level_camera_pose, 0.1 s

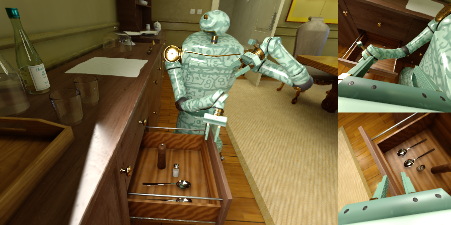R 234 538 701, -17 86 -48, -94 1 34, 35. L 345 247 901, -77 64 -2, -2 1 100, 110. Camera 833, 2 49 87, 100 -4 0
R558634425483586452406501534035 L586562475423564498498501600110

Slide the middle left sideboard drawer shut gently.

R571635428489587452403501524012
